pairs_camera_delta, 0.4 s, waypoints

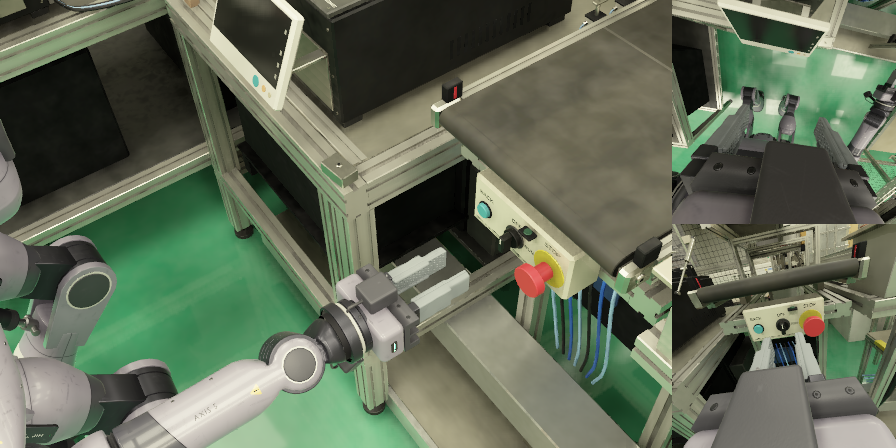R 128 56 921, 84 -44 31, 53 60 -60, 32. L -205 -329 913, 9 65 75, 53 61 -59, 94. Camera 1506, -9 -65 -75

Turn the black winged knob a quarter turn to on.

R: position x=+1 y=-2 z=+1 rotation rx=+1.0 ry=+1.4 rz=-0.7 | L: position x=+0 y=+0 z=+0
